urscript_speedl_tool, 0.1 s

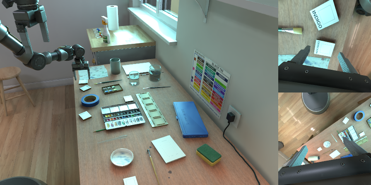R -356 260 738, 0 100 0, 10 0 99, 110. L -412 744 1390, 0 100 0, -99 0 -15, 86. Base. Camera 786, 0 53 85, 100 0 0

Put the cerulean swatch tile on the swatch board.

speedl(in_tool([0.000, 0.000, 0.000, 0.00, 0.00, 0.00]), a=5) # right
rq_move(0) # right
speedl(in_tool([0.001, -0.009, 0.066, 0.00, 0.00, 0.00]), a=5) # left
rq_move(56) # left
set_base([0.000, 0.000, 0.00])
